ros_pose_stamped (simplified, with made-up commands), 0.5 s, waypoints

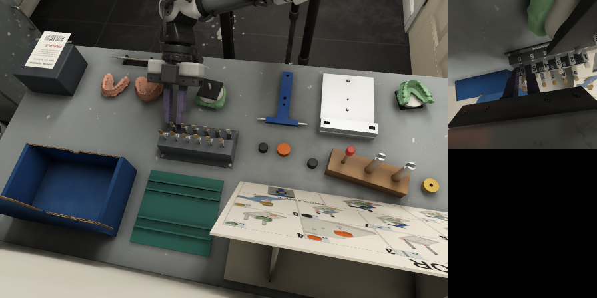R 675 -264 47, 79 -15 -60, 20 98 2, 16. Base. Camera 1018 -112 609, -42 -7 -90, 2 100 -9
pose: {position: {x: 0.6753, y: -0.2642, z: 0.0473}, orientation: {x: 0.096, y: 0.889, z: -0.038, w: 0.446}}
gripper: {position: 0.0159}
base: {forward: 0.0000, left: 0.0000, turn_left: 0.000}

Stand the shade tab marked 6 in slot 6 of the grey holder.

pose: {position: {x: 0.6490, y: -0.2488, z: 0.1196}, orientation: {x: 0.096, y: 0.889, z: -0.038, w: 0.446}}
